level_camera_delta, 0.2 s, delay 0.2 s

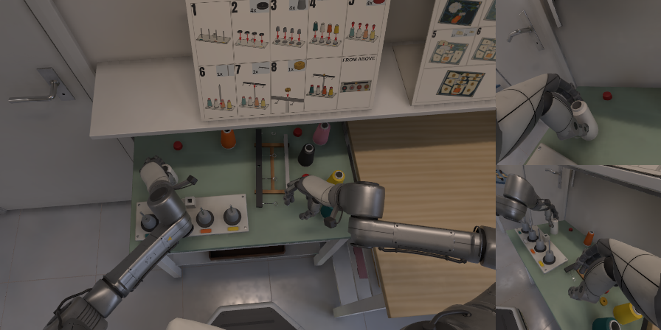R 128 981 315, -28 94 -19, -56 0 83, 37, tips 14 24 134, 25 77 135, 7 77 135, -11 44 71. L -259 1079 462, 8 93 36, 69 21 -69, 42, tips 14 -21 134, 26 -79 135, 7 -81 135, -11 -44 71. Base. Camera 1884, 0 91 41, 100 0 0

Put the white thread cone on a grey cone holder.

R500500500t500500500i500500500m500500500r500500500 L500502500500500500480t500487498i499506500m499507498r500500497 B500500500
